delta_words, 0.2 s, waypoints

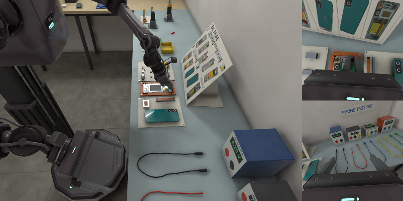R -100 459 195, 88 46 -10, -15 7 -99, 110. L 111 647 717, 50 86 3, 5 1 -100, 11. Base. Camera 681, 0 73 69, 100 0 0

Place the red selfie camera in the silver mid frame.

R right 0 tipaway 0 L down 1 tipaway 0 close 2
